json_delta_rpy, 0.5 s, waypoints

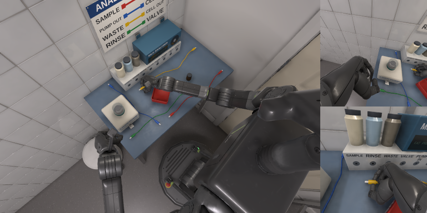R 573 -95 -3, 23 46 -86, 89 -46 0, 3, tips 17 34 107, 18 59 109, 6 43 75, -10 40 66, -22 39 60. L 420 206 198, 12 -59 -80, -89 -42 17, 9, tips 17 -30 106, 18 -64 108, 6 -44 75, -10 -40 67, -22 -39 60. Base. Camera 160 215 958, 25 -28 -93, -74 -67 1

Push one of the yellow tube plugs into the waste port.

{"right": {"position": {"x": -7.0, "y": -6.9, "z": 31.5}, "rotation": {"roll": 0.7, "pitch": 1.5, "yaw": -8.1}, "grip": 0.00, "thumb": {"thumb_x": 0.4, "thumb_y": 6.4, "thumb_z": -3.9}, "index": {"index_x": 1.2, "index_y": -7.9, "index_z": -4.7}, "middle": {"middle_x": 0.1, "middle_y": 0.0, "middle_z": -5.3}, "ring": {"ring_x": 0.0, "ring_y": 0.0, "ring_z": -4.6}, "little": {"little_x": 1.0, "little_y": 1.0, "little_z": -4.6}}, "left": {"position": {"x": 0.3, "y": 0.0, "z": -0.1}, "rotation": {"roll": 0.0, "pitch": -0.1, "yaw": 0.0}, "thumb": {"thumb_x": -0.1, "thumb_y": 0.5, "thumb_z": 0.5}, "index": {"index_x": -0.8, "index_y": -0.7, "index_z": 0.1}, "middle": {"middle_x": -0.1, "middle_y": 0.1, "middle_z": 0.2}, "ring": {"ring_x": -0.1, "ring_y": -0.1, "ring_z": -0.4}, "little": {"little_x": 0.6, "little_y": 0.1, "little_z": -0.6}}, "base": {"forward": -0.1, "left": 0.1, "turn_left": 0.0}}
